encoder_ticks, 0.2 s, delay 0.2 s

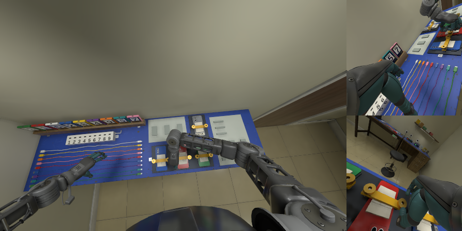R joints 26 22 -75 92 68 -88 -104, 222 -22 41, -1 1 -100, -98 21 1, 22, tips 17 21 106, 17 73 107, 6 43 74, -10 40 66. L joints 40 106 -100 124 -7 2 66, 252 414 155, 0 0 -100, -82 57 0, 96, tips 15 12 123, 21 -106 124, 4 -106 125, -13 -107 122. Torso joints 584. Base. Head -9 69. Camera 215 -8 864, 36 -5 -93, -15 -99 0
2346,2296,1193,3100,2825,1049,861,22,17,21,106,17,73,107,6,43,74,-10,40,66,2506,3258,913,3464,1964,2069,2797,96,15,12,123,21,-106,124,4,-106,125,-13,-107,122,584,0,0,2048,1950,2830

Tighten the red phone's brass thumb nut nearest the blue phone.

2343,2288,1186,3068,2819,1061,836,22,17,21,106,17,73,107,6,44,74,-10,41,66,2506,3258,913,3465,1964,2068,2797,96,15,12,123,21,-106,124,4,-106,125,-13,-107,122,584,0,0,2048,1948,2830
